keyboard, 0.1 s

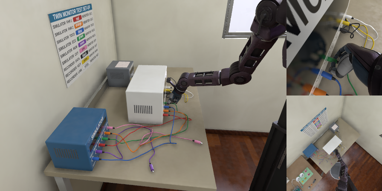R 117 625 977, -53 79 -29, 17 44 88, 1, tips 15 29 89, 15 49 92, 5 38 52, -8 37 46, -18 35 43. Base. Camera 666, -2 49 87, 100 4 0

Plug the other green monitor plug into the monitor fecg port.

> d1 r1 z3 thumb 0 -2 0 index 0 2 0
